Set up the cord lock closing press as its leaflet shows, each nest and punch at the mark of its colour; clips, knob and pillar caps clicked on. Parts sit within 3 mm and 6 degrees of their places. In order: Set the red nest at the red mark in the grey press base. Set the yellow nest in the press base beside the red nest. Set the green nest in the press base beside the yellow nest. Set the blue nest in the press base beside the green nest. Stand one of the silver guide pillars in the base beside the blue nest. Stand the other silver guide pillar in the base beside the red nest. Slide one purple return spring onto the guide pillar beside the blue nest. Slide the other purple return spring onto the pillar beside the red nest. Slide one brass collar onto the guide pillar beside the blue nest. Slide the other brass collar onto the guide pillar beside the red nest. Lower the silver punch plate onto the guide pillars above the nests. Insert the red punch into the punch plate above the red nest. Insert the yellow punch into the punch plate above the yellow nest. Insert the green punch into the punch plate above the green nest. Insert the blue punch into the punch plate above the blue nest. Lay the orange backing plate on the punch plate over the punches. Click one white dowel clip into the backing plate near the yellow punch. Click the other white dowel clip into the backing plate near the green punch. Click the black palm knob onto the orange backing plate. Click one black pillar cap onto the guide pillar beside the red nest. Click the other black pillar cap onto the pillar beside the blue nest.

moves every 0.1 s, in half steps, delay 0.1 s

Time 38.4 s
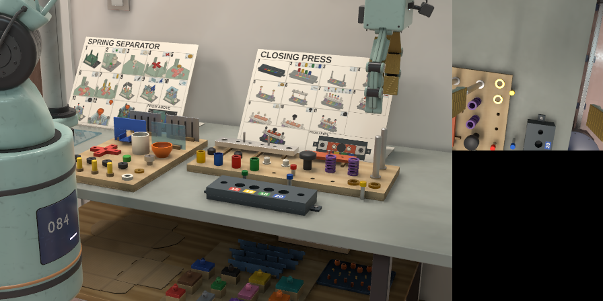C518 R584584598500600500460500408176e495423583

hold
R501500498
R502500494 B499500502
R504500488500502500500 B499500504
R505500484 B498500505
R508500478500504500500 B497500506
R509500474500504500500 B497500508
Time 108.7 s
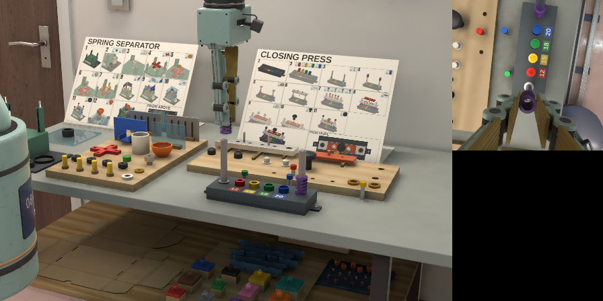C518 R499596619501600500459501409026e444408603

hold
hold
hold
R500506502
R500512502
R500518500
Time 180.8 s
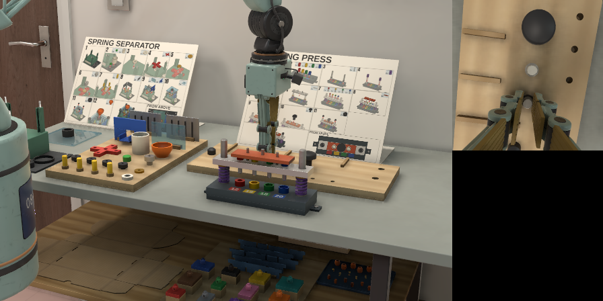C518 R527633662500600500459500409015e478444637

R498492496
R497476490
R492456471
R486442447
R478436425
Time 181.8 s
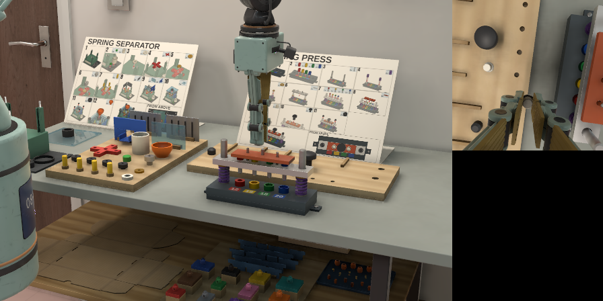C518 R519610634501600502459502409015e462421612

R475462408
R478476419
R483492439
R489506463
R495514482
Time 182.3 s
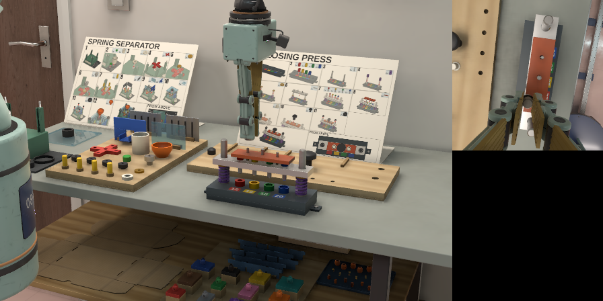C518 R513603614501600502459502409015e457415600

hold
hold
hold
hold
R502506500
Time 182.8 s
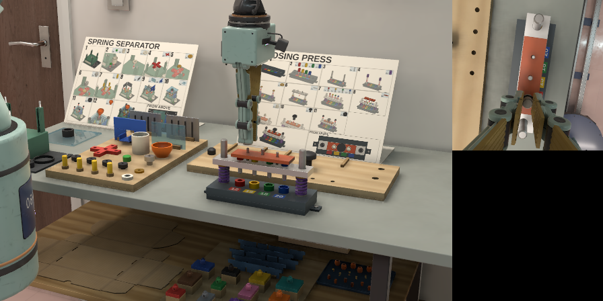C518 R513604613500600500459500409015e458416601

R502512500
R502518500
R500518500
R500518500
R500520500
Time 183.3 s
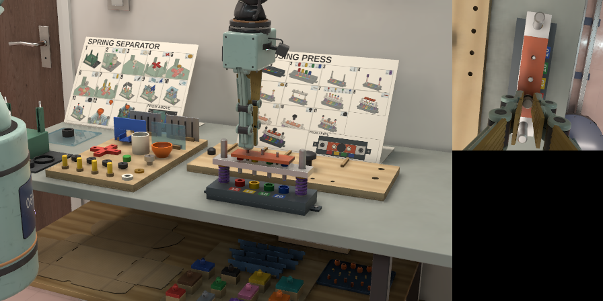C518 R513608613500600500459500409015e461418601

R500522500
R500522500
R502526500
R502532500
hold
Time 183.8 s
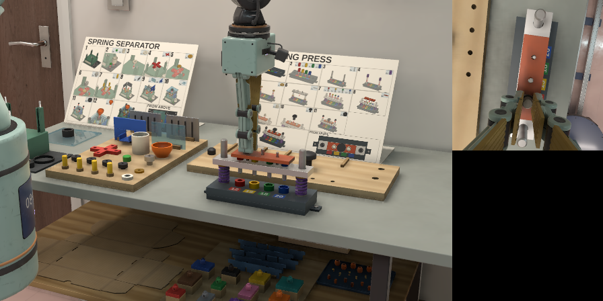C518 R513610613500600500459500409015e463419602

hold
R500516500
R500506500
R500498500
R500494500
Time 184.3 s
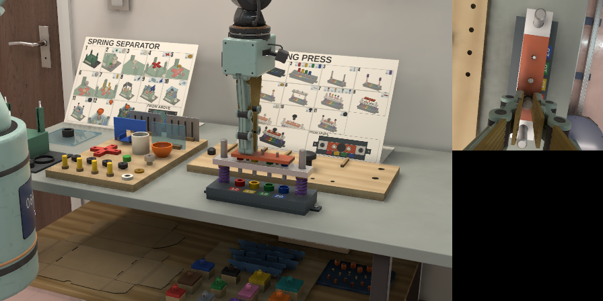C518 R513610613500600500459500409015e463419602

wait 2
R502494500
hold
R500500500
R500504500500500498511
hold
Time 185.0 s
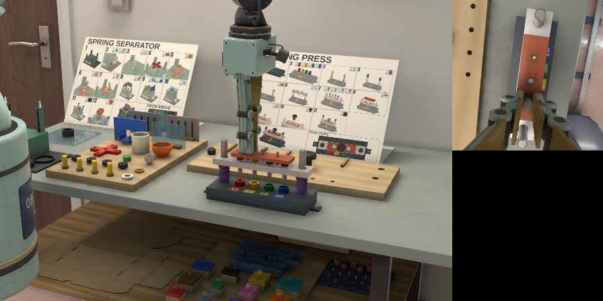C518 R513610613500600500459500409015e463419602

R500502500
hold
R500500500
R500484500
R502468504
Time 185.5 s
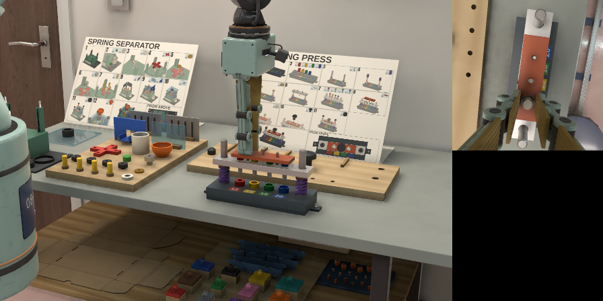C518 R513609613500600500459500409026e462418601

R512452521
R525456542500500502503
R539480567500500502503
R548510583500500500503
R551532590500500500500
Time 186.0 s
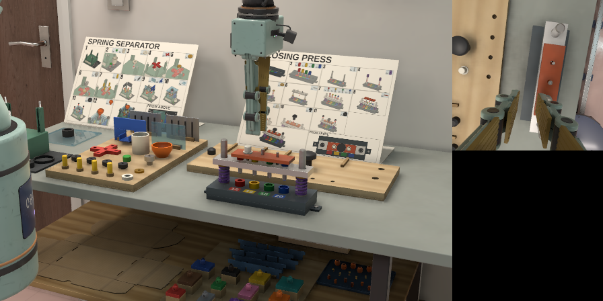C518 R521602625500600500459500409029e459418608

R551542586
R550548582
R548554583
R544558577
R541560569
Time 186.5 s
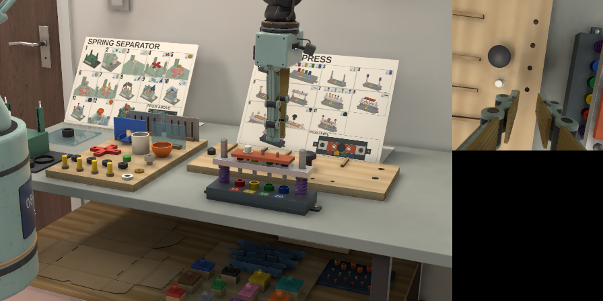C518 R533614647499600498459498409029e472433623

R532556556
R523550540
R512538523
R507526512
R502512504
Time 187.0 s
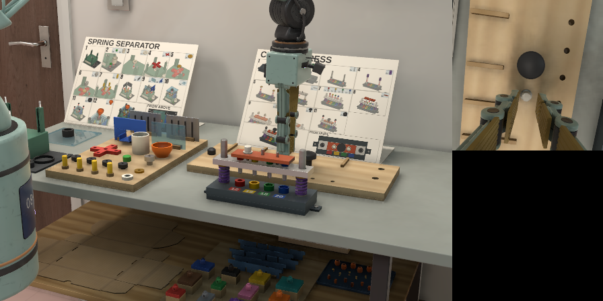C518 R539626657499600499459499409029e480443631

R500504500
hold
hold
R502510500
R502520500
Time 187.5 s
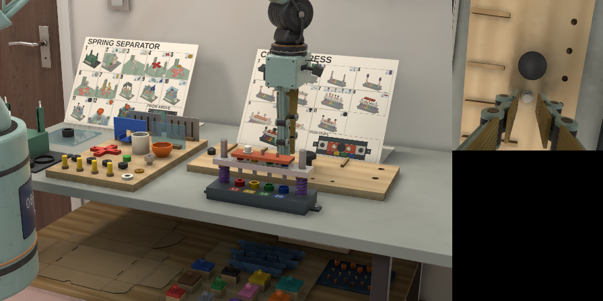C518 R539627657500600500459500409029e480443631

R500526500
R498524500
R500518500
R500512500
R500504500
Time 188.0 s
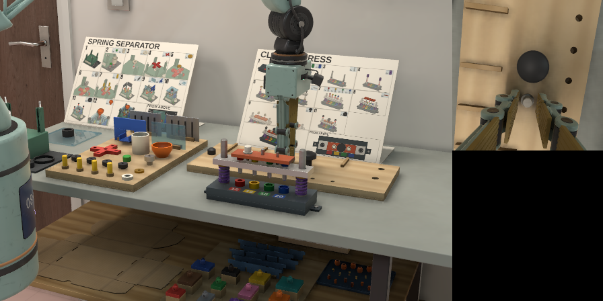C518 R539632657500600500459500409029e483447632

hold
hold
R500500500500500500479
hold
hold
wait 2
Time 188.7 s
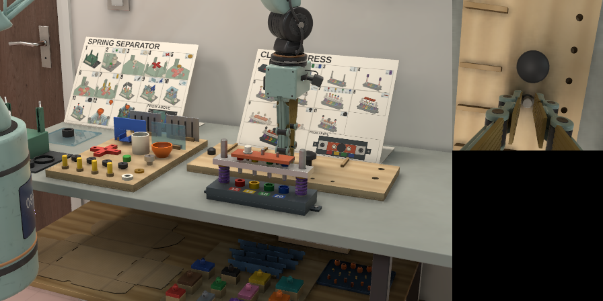C518 R539633657500600500459500409015e483447632

hold
R500492496
R499476488
R496456470
R490442445
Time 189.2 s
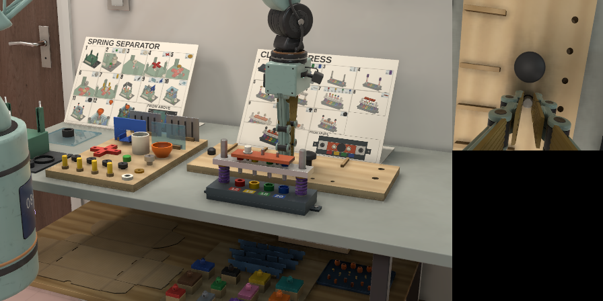C518 R539628654501600500459500409015e480443629

R484436421
R483434409
R483438405
R480442401
R480446399
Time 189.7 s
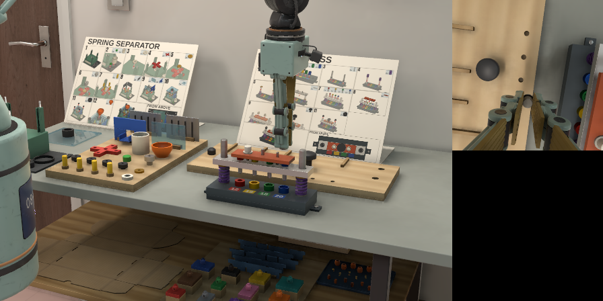C518 R534611631501600502459502409015e471428611

R482452397
R483462403
R486476417
R487492439
R493508460
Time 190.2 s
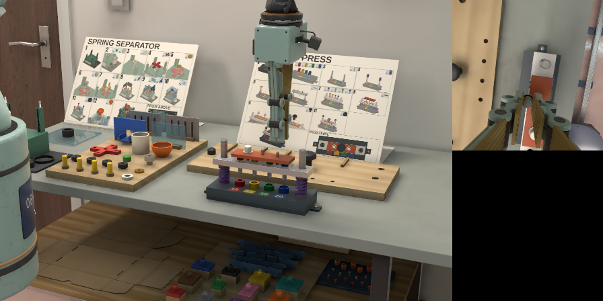C518 R530602608501600502459502409015e464420596

R499514482
R500510494
hold
hold
hold
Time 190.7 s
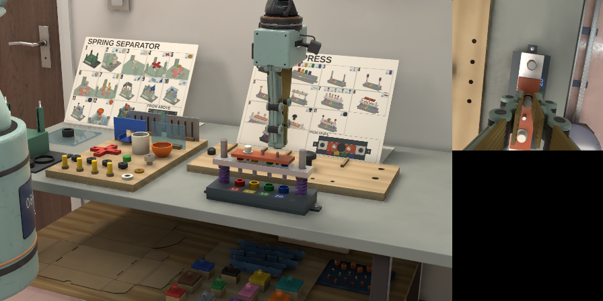C518 R529604605500600500459500409015e465421596

R500508502
R500514502
R500516500
R498516500
R498518500
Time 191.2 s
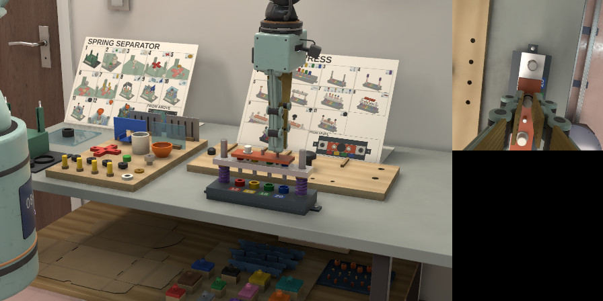C518 R529607605500600500459500409015e468422596

R500522500
R500522500
R500522500
R500526500
R500532500
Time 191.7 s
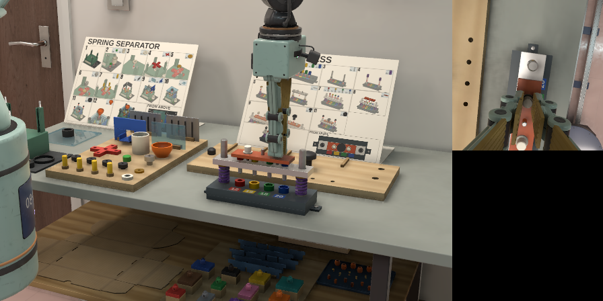C518 R529610605500600500459500409015e470424596

hold
hold
R500516500
R500506500
R500498500
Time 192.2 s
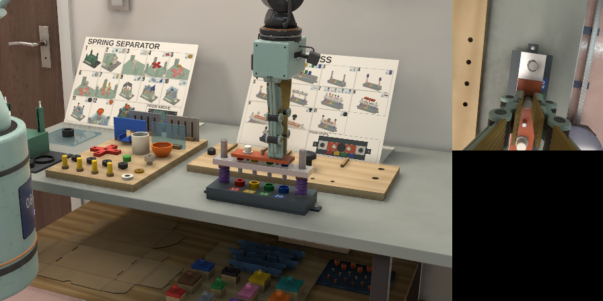C518 R529610605500600500459500409015e470424596

R500494500
hold
hold
R500498500
R500502500500500500511
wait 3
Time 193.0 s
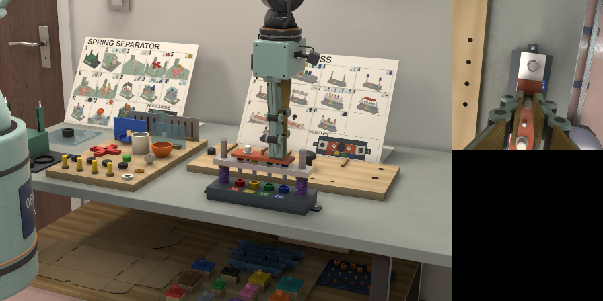C518 R529610605500600500459500409026e470424596

R500498500
R500482500
R502466506
R514458531
R529462560500500500530
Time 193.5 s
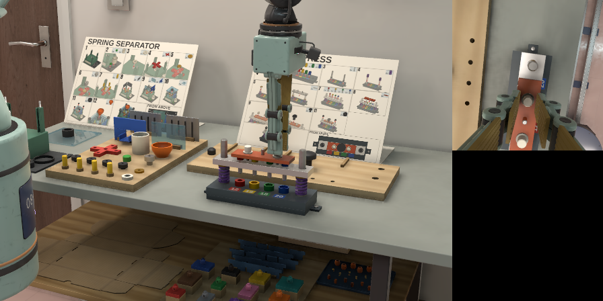C518 R530605606501600500459500409026e466421597

R543482585
R549504597
R552524602
R550532601
R549538597
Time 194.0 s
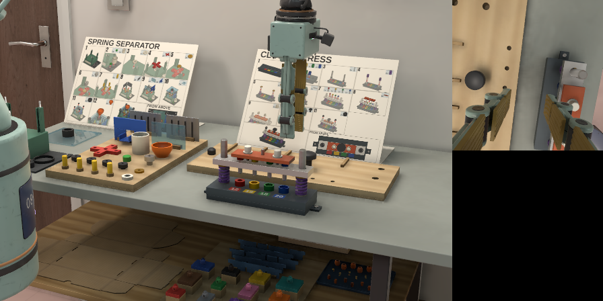C518 R541604630500600499459499409056e472429612

R547546593
R540548577
R528546558
R517540535
R509530517
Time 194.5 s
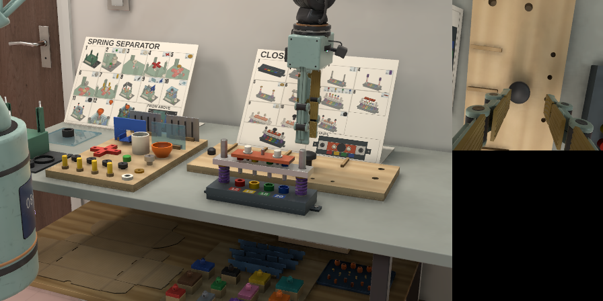C518 R552615650499600498459498409056e481442624

R504516504
hold
hold
R500514500
R500528500
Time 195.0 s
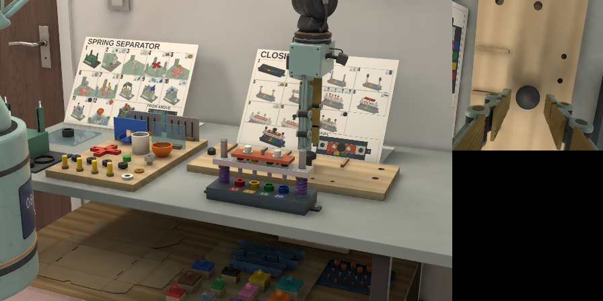C518 R552618651500600500459500409056e482443625

R500538500
R500534500
R500526500
R500518500
hold
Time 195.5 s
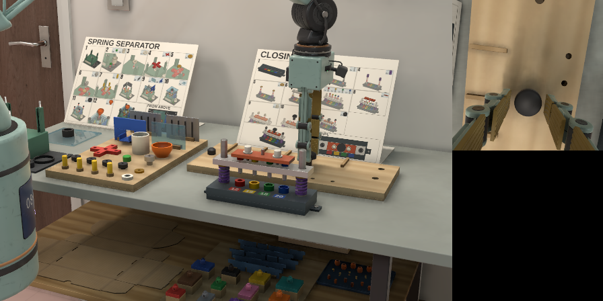C518 R552627651500600500459500409056e486448626

hold
hold
R500500500500500500477
hold
hold
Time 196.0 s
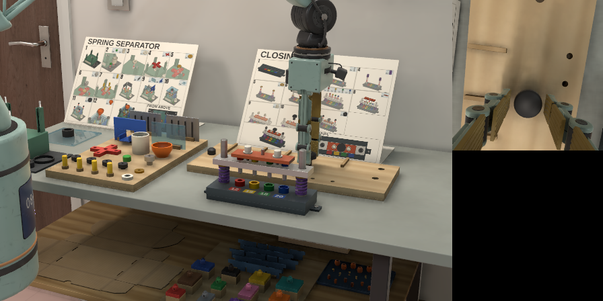C518 R552627651500600500459500409056e486448626

hold
hold
hold
R498492496
R495480492
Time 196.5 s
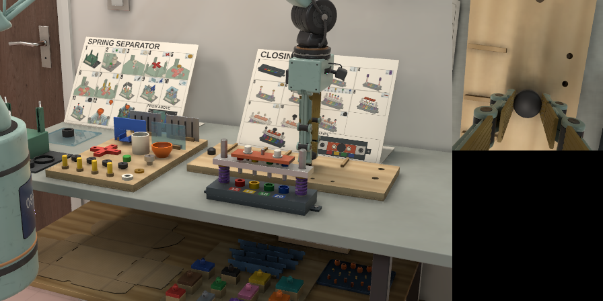C518 R552627651500600500459500409041e486448626

R487464481
R473450466
R462442449500500502500
R455440437
R451442434
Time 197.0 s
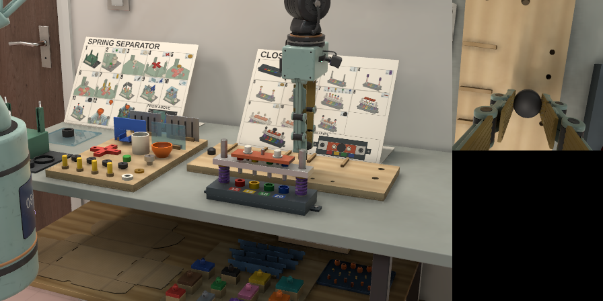C518 R546616642502600501459501409041e477435617

R449444432
R447448430
R446452428
R446456428
R448462428
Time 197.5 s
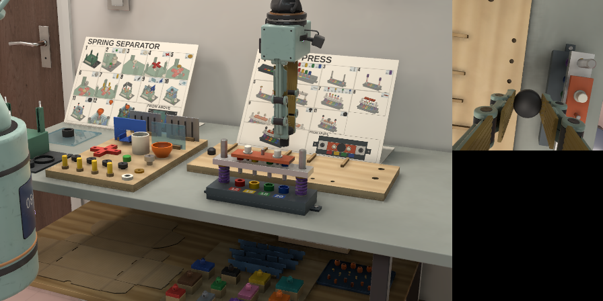C518 R532602624502600501459502409041e463420604

R453472435
R460484445
R469498460
R482508475
R493512490
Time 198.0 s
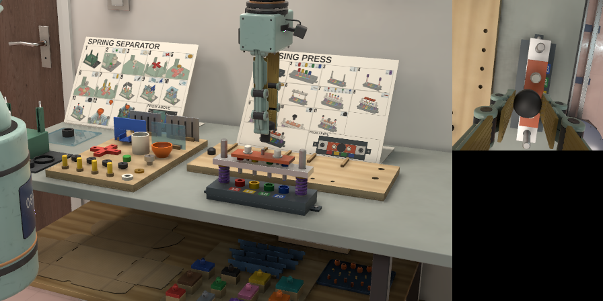C518 R521597610501600501459501409041e457414597

hold
hold
R500498500
hold
R500504500
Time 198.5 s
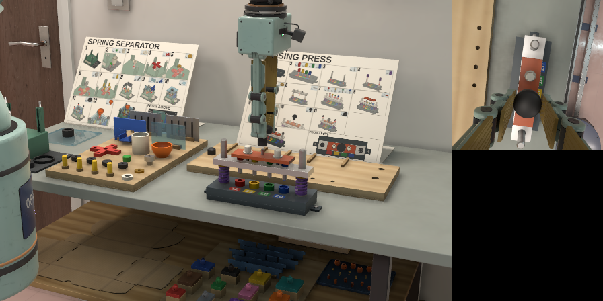C518 R521598609500600500459500409041e457415597

R502510500
R502514500
R502516500
R500518500
R500524500
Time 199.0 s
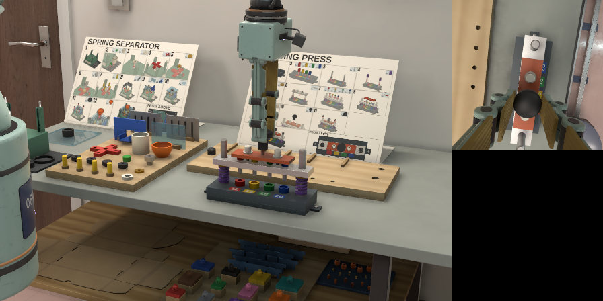C518 R521602609500600500459500409041e460417598

R500524500
R500524500
R500524500
R500530500
R500532500
hold
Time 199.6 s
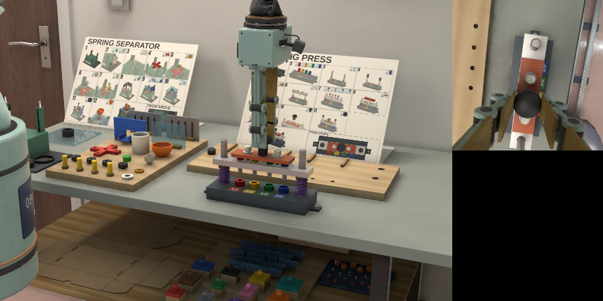C518 R521604609500600500459500409042e462418598

hold
R500518498
R500506498
R498498500
R500494500
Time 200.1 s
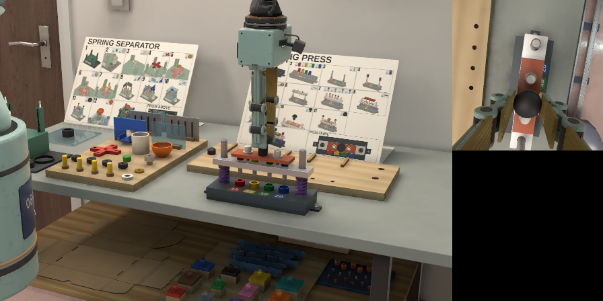C518 R521604609500600500459500409041e462418598

hold
R500494500
hold
hold
hold
R500498500
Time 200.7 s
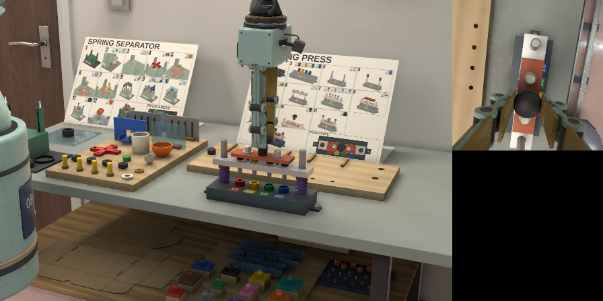C518 R521604609500600500459500409041e462418598

R500502500500500500512
R500502500
hold
hold
hold
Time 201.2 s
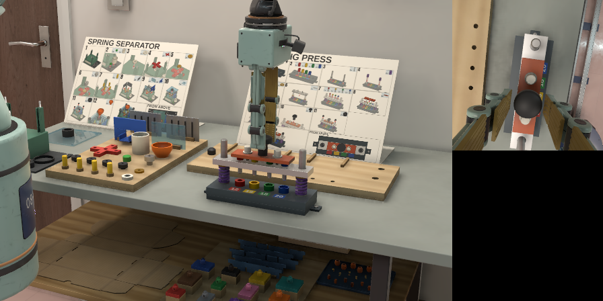C518 R521605609500600500459500409054e462418598

hold
R500498500
R500484500
R498466502
R490446523
R480444548
R468464577
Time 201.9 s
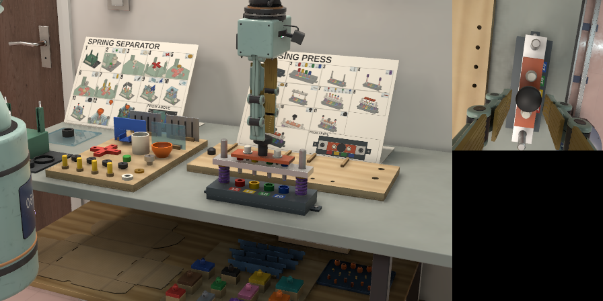C518 R520596612500600500459500409054e454413599

R461494591500500500481
R458518601
R455530600
R457538599
R459540597
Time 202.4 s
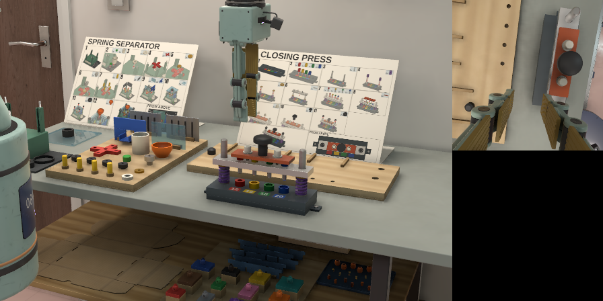C518 R510597636501600499459499409035e450414616

R457544598
R459548595
R459552593
R461556591
R461558589
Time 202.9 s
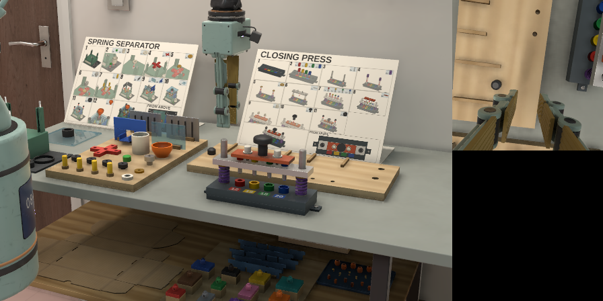C518 R499609661501600498459499409035e451421636

R464560583
R469556569
R478552554
R484540533
R491530517
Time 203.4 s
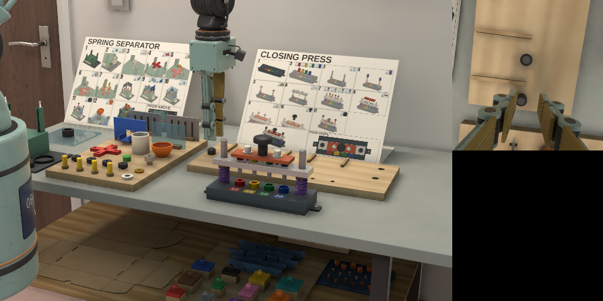C518 R491623680501600498459499409035e454431651

R496516506
hold
hold
hold
R500510500
